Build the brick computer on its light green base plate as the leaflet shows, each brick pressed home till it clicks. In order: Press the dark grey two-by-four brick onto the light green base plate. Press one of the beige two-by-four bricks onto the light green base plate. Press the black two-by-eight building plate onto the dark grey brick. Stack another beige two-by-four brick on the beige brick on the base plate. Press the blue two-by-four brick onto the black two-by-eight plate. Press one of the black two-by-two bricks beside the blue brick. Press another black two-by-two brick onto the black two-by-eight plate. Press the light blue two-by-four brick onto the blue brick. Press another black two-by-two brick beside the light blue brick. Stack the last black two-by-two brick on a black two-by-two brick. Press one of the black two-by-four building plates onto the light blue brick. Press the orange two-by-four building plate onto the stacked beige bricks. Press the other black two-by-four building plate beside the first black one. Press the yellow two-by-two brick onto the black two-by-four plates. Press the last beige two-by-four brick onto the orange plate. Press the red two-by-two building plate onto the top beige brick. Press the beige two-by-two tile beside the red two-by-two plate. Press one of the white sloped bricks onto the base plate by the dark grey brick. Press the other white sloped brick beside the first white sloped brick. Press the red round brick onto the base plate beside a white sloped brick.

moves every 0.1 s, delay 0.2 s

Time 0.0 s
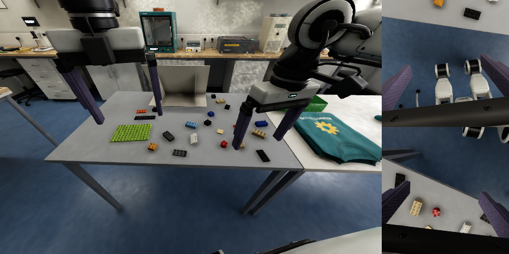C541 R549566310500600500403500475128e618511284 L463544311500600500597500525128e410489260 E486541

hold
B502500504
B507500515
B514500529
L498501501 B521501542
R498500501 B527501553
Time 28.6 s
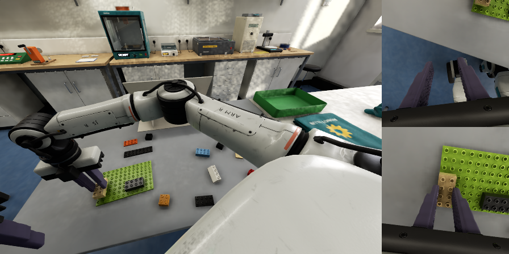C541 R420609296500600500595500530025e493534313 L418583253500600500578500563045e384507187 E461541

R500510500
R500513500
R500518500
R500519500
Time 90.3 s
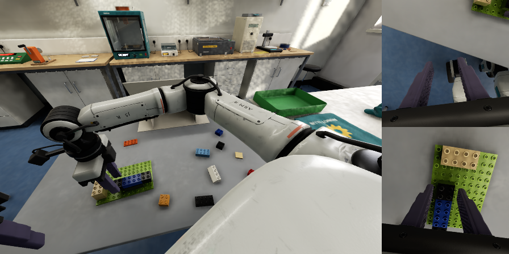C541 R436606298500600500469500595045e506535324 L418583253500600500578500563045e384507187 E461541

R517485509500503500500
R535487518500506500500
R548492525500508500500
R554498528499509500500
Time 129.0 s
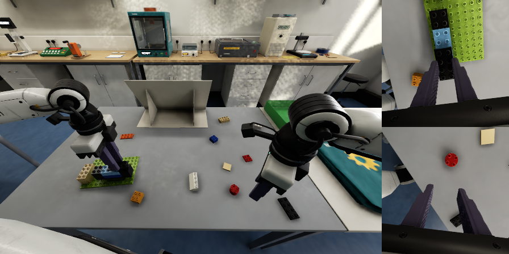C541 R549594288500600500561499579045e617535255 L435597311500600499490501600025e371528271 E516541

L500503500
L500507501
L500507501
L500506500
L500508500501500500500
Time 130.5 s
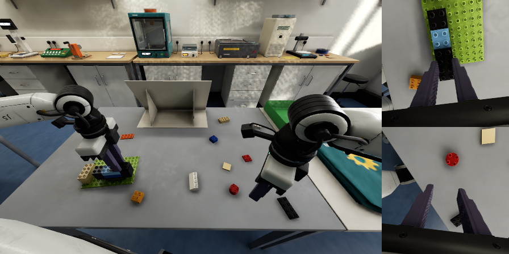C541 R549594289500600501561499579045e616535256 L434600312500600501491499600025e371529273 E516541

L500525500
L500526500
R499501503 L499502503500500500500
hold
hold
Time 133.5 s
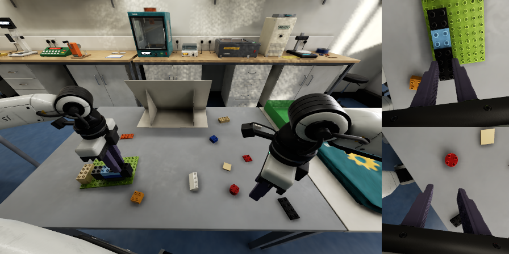C541 R549594288500600501561499579045e616535255 L435601311500600500490500600025e371529271 E516541

hold
hold
L499497500
L497488499
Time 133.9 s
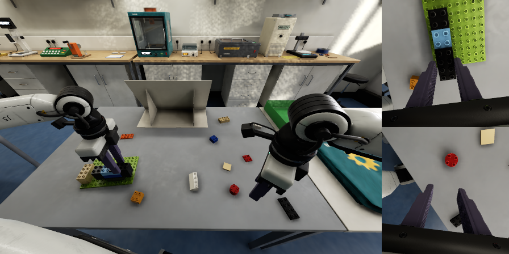C541 R549594288500600501561499579045e616535256 L434601311500600500490500600033e371529271 E516541

L486485499
L469490497
L467499497
L481507498
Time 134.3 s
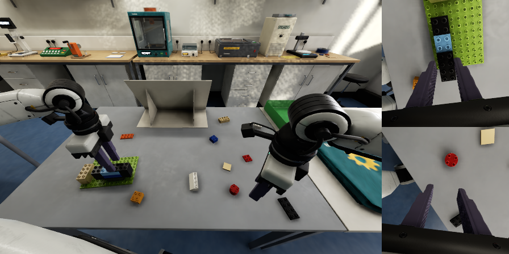C541 R549594288500600500561500579045e616535255 L430596311500600499490501600033e370530269 E516541

L494508500
L499505500
hold
hold
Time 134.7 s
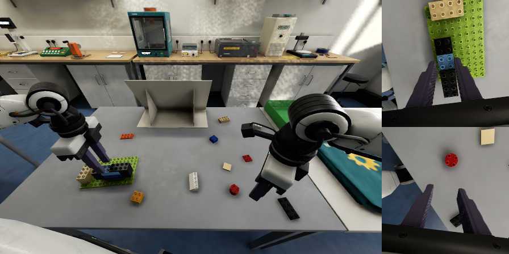C541 R549594288500600500561500579045e616535255 L422598310500600499490501600033e367536260 E516541

hold
L500500500500500500467
hold
hold
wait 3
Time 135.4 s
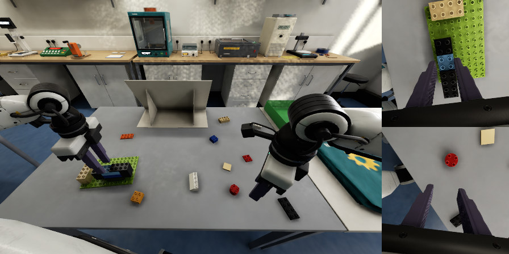C541 R549594288500600500561499579045e616535255 L422598310500600499490501600014e367536260 E516541

hold
hold
L500502500
L500506500501499500500
L499509500
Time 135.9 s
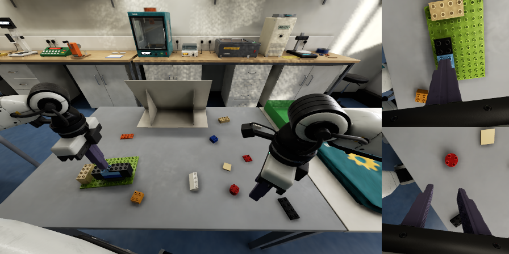C541 R549594288500600500561499579045e616535255 L422598310500600499490501600000e367536260 E516541

L499511500
L500510500
L500511500
L500513500
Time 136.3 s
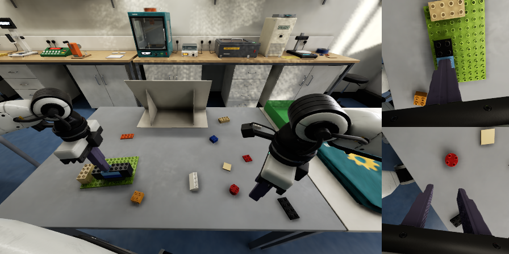C541 R549594288500600501561499579045e616535256 L422601310500600500489500599000e366537260 E516541

hold
L500509500
L500502500
L500496500
L501491500
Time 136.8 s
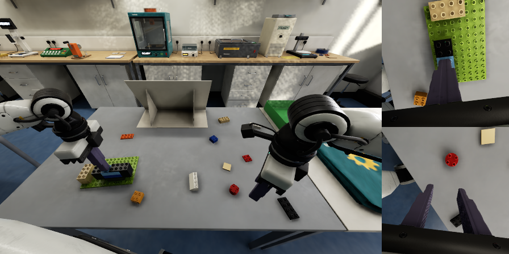C541 R549594288500600500561500579045e616535255 L422601310500600499489500599000e367536260 E516541

L501491500
hold
L500499501
hold
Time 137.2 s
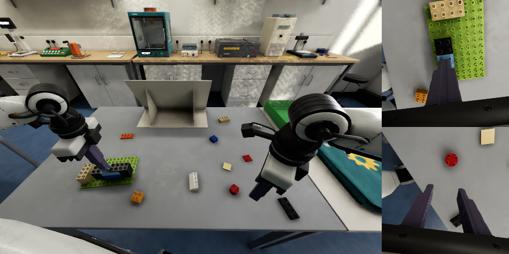C541 R549594288500600500561500579045e616535255 L422598310500600500489500599000e367536260 E516541

hold
L499496506500500500540
L498493514500500500540
L496496528500500500540
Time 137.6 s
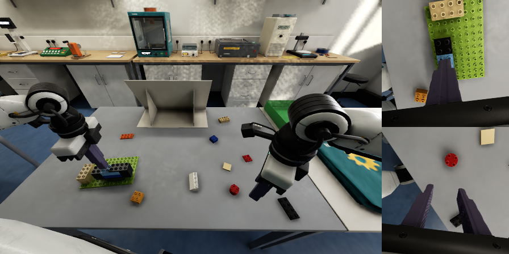C541 R549594288500600501561499579045e616535255 L422598310500600500489500599000e367536260 E516541

L494501543500500500540
L493504552500500500540
L493507555500499500526e517480532
L492508556e521481534
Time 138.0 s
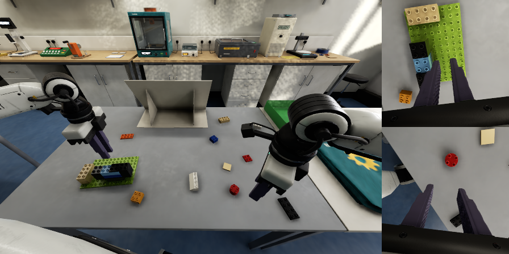C541 R549594288500600501561499579045e616535255 L420597328500600499489501599039e371530271 E516541

L492508557e524485534
L493511555e527491534
L493513552502500500500e528496532
L493519543
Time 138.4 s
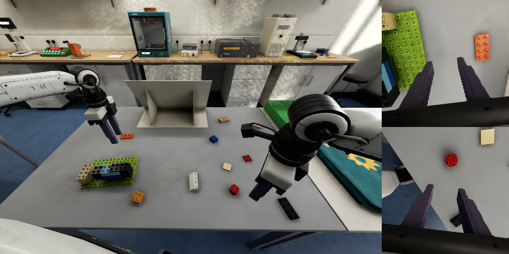C541 R549594288500600501561499579045e616535255 L417601350500600498488502599045e379524284 E516541

L495526534
L497529521
L498528509
L499521503
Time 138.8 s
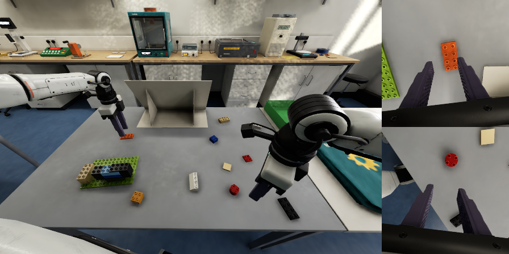C541 R549594288500600501561499579045e616535255 L415610367501600499488501599045e391525297 E516541

L500513501
L500506500
hold
hold
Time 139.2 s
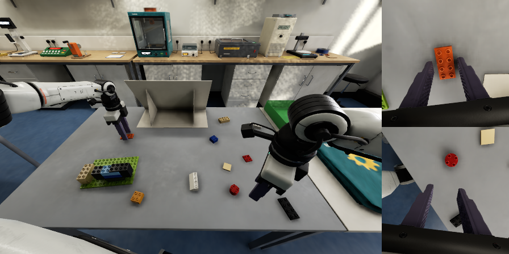C541 R549594288500600501561499579045e616535255 L414618368500600500488501599045e394529300 E516541

hold
L499500500500499500460
L498500500500500500460
L499500500500500500460
hold
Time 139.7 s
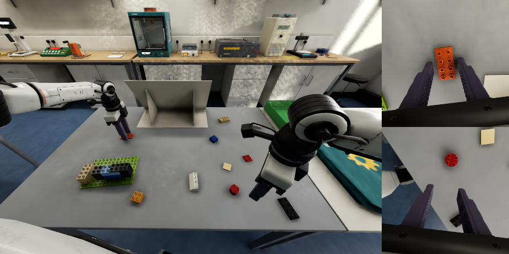C541 R549594288500600500561500579045e616535255 L414618368500600500488500599045e394529299 E516541

L500500500500500500465
hold
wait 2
L499495496500497500500
L497489490500492500500
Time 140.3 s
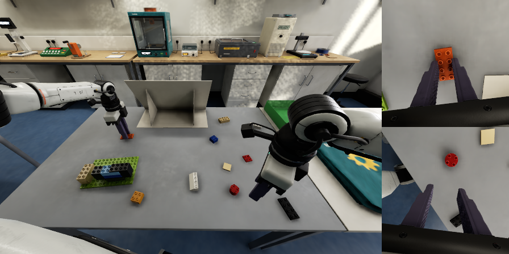C541 R549594288500600500561499579045e616535255 L414618368500600500488500599025e394529299 E516541

L494484478500483500500
L491483466499474500500
L489484459499468500500
L488485456499466500500
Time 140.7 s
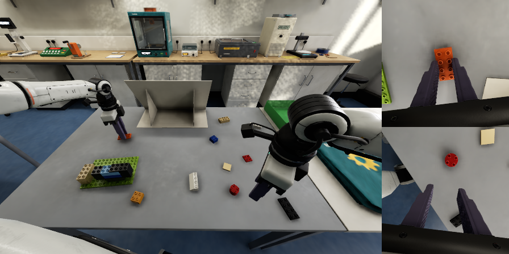C541 R549594288500600500561500579045e616535255 L412613361500600500469500595025e385526291 E516541

L487485455499465500500
L487486455499465500500
L488486455499465500500
L488486456499465500500
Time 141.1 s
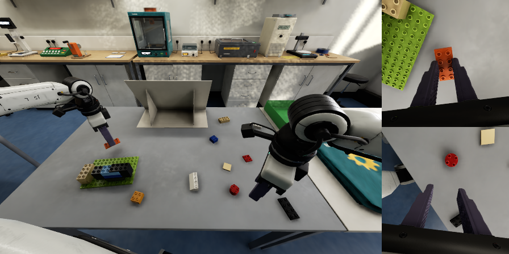C541 R549594288500600500561500579045e617535255 L407607344500600501430499572025e374528277 E516541

L487488456499465500500
L487491456499466500500
L489498461498470499500
L491505469498476500500
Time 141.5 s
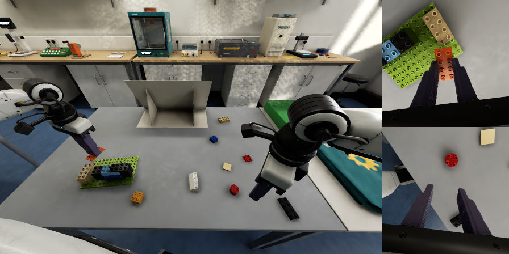C541 R549594288500600500561500579045e617535255 L402601325500600501403500525025e366537258 E516541

L494509483499486500500
L498509495e500507493
L500506499
hold
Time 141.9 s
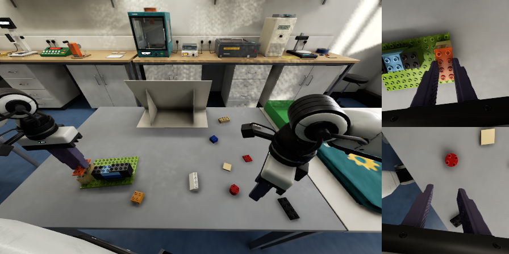C541 R549594288500600500561500579045e617535255 L398602312500600501401501490025e364544245 E516541

hold
L500504500
L500507500
L500507500
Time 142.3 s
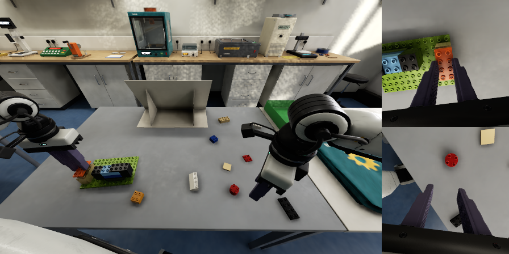C541 R549594288500600501561499579045e616535255 L398603311500600500401500490025e364545244 E516541

L500507500
L500509500
L500514500
L500518500
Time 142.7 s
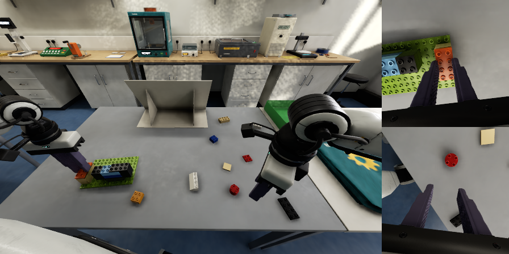C541 R549594288500600501561499579045e616535256 L398606312500600500401500490025e364544244 E516541

L500519500499499500500
L500520500
hold
hold
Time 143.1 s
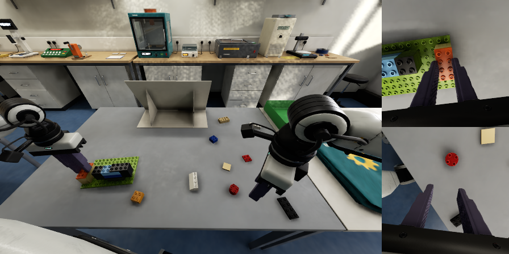C541 R549594289500600501561499579045e616535256 L398607312499600501401499490025e364544246 E516541

hold
L500510500
L500502500
L500500500
hold
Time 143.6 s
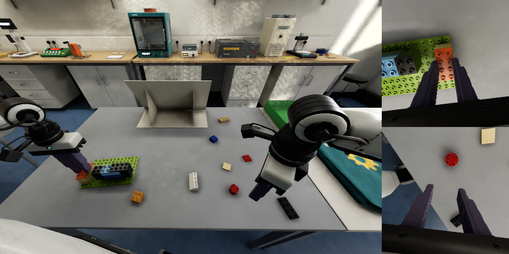C541 R549594288500600501561499579045e616535256 L398607312500600500401500490025e364544245 E516541

hold
hold
L500500500500500500520
hold
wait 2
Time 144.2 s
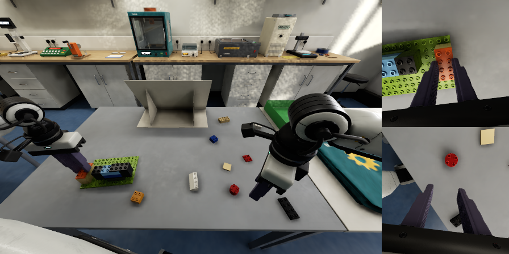C541 R549594288500600501561499579045e616535255 L398607311500600500401500489025e364544244 E516541

hold
hold
R501501499500501500500 L500499500
R507502498500505500500 L501491502
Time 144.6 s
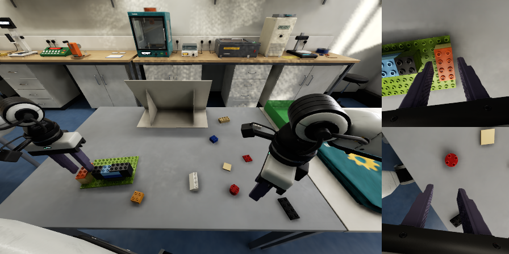C541 R549594288500600500561499579045e616535255 L398607311500600500401500489045e364544244 E516541

R517505497500510500500 L503482506
R532509495500519500500 L508473521
R543512493500528500500 L514469536
R549515492500531500500 L520474548
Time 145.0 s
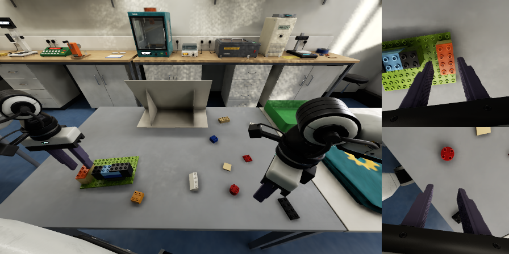C541 R557596287500600500574499568045e622536249 L400600316500600500401500489045e365541250 E516541

R549519492499531500500 L521482553
R542524494500527500500 L520490551e521472547
R532529495500520500500 L518495545
R520530496500512500500 L511501529
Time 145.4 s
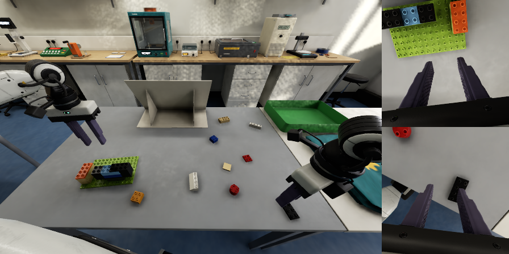C541 R576603284500600500595500532045e629538234 L408591335500600499401500489045e369531268 E516541

R509529498500506499500 L504508513
R503521499
R500512500 L499502501
R500506500
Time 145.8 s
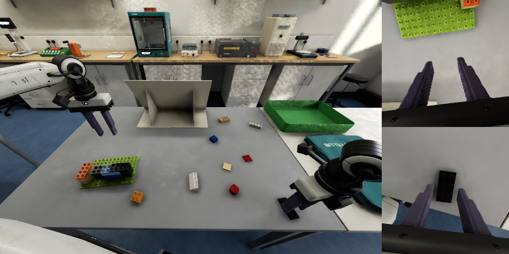C541 R583617282500600500599500516045e632543225 L412592346500600499401500489045e376525280 E516541

hold
hold
hold
R500500502
R499500503500499501500
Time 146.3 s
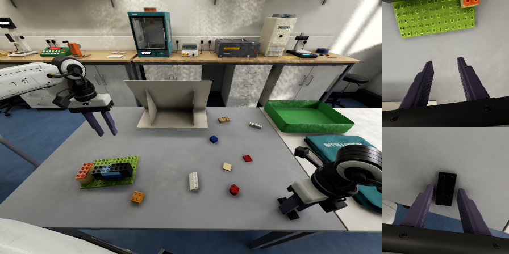C541 R583618282500600500599500516045e632544226 L412592346500600500401500489045e376525279 E516541

R499500503
hold
hold
hold
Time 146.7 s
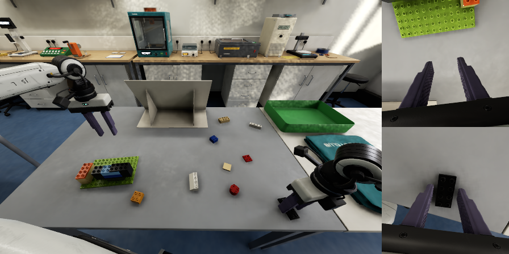C541 R583618284500600500599500517045e631544226 L412592346500600500401500489045e376525279 E516541

R500500500500500500460
R500500499500500500460
R500500500500500500460
hold
R500500500500500500472
hold
R500496500
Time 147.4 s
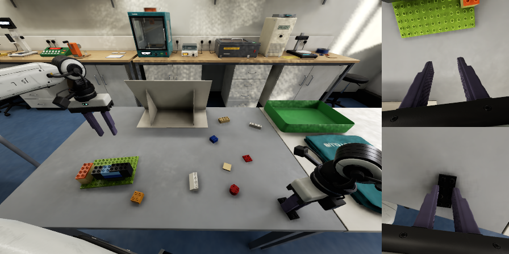C541 R583618284500600500599500517025e631544226 L412592346500600500401500489045e376525279 E516541

R499488502
R495477511500498500500e497490513
R489468526500495500500
R484468539500493499500
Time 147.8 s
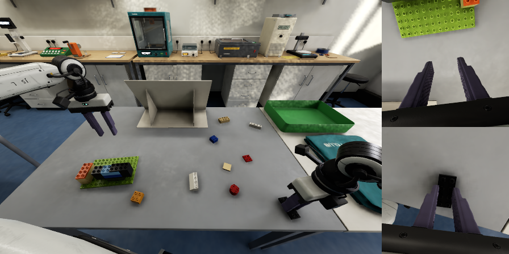C541 R583614284499600500598500517025e631542228 L411592346500600500401500489045e376525279 E516541

R479474548500492500500
R477479553500491500500
R477481554501490500500
R477482553501491500500
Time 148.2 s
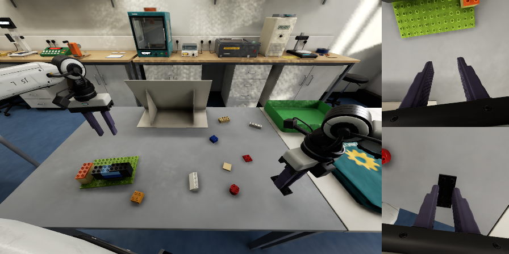C541 R576603300500600499596501527025e625539243 L412592346500600500401500489045e376525279 E516541

R478483552501491499500
R482487543502493499500
R488492529502495500500
R495495517 L501500500
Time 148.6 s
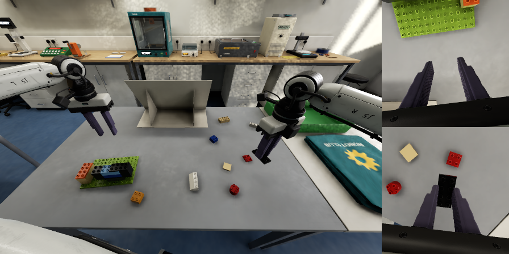C541 R564593325500600498591501542025e605534266 L412592346500600500401500489045e376525279 E516541

R499498507501499500500
hold
hold
hold
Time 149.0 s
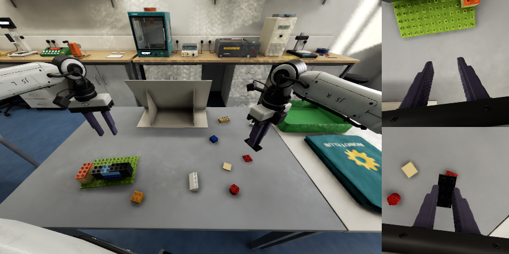C541 R562592332500600500590500545025e602533269 L412592346500600500401500489045e376525280 E516541

B502500505
B507500518
R499500501 L499501500 B514500536
R498501501 L498501500 B520501550
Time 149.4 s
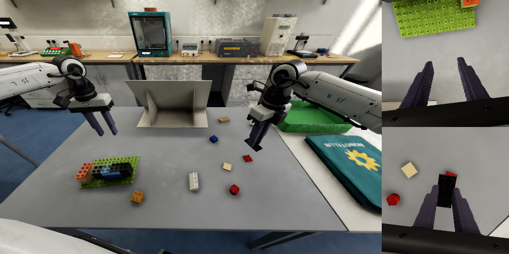C541 R562592332500600500589500545025e602533270 L412592346500600500401500489045e375525279 E516541

B523501558
R499500500 B523501558
B520501551
B514501538
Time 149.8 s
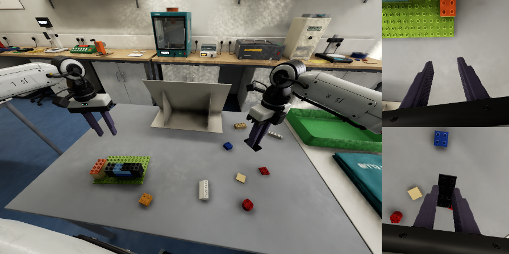C541 R562592332500600500589500545025e602533269 L411592346500600500401500489045e376525279 E516541

B507501520
R501499499 L501499499 B501500508
R502500499 L502499500 B497500509
B496500519
